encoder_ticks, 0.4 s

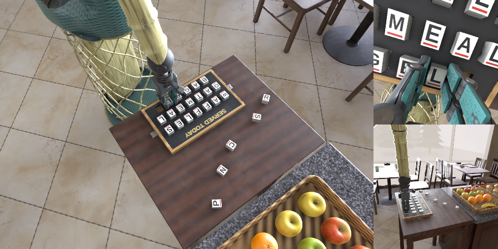R joints 140 5 4 133 -42 -9 61, 527 -213 910, 0 0 -100, -32 -95 0, 30. Torso joints 691. Base. Camera 950 -596 1768, -31 35 -89, 80 60 -4
3639,2100,2091,3563,1565,1944,2737,30,691,0,0,2048

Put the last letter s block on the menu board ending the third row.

3660,2157,2141,3532,1506,1851,2676,41,691,0,0,2048
